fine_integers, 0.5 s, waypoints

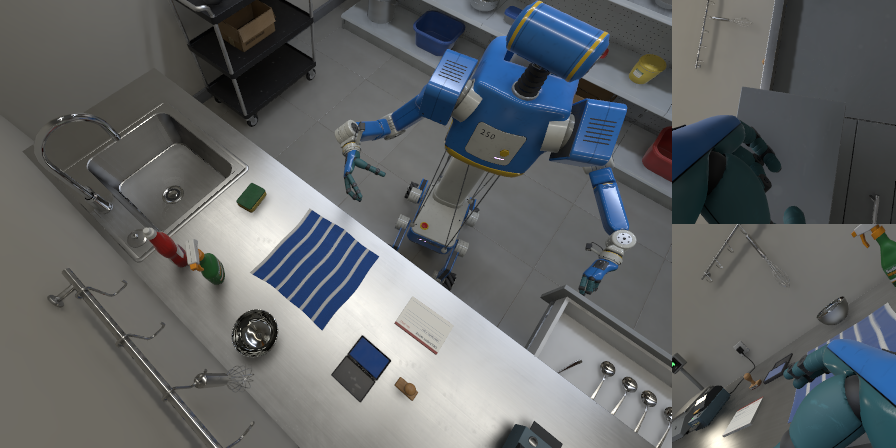R 443 -314 1040, 28 95 -11, 96 -29 -1, 96, tips 15 -12 123, 21 106 124, 4 106 125. L 371 519 795, 69 27 -67, -66 62 -43, 25, tips 16 -19 107, 16 -75 108, 7 -44 74. Base. Camera 1007 -168 1951, -38 -18 -90, -44 90 1
44273,-31420,104005,-15107,-11184,-13532,9600,1501,-1200,12308,2122,10561,12426,403,10631,12533,37121,51906,79469,-10949,20355,-1216,2486,1607,-1945,10671,1630,-7466,10751,660,-4396,7404,0,0,0

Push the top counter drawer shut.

44291,-31404,104020,-15096,-11190,-13535,9600,1500,-1198,12308,2123,10560,12426,403,10630,12534,42329,50563,78146,-10930,20401,-1184,2479,1645,-1866,10648,1632,-7512,10751,662,-4412,7336,3,-1,2
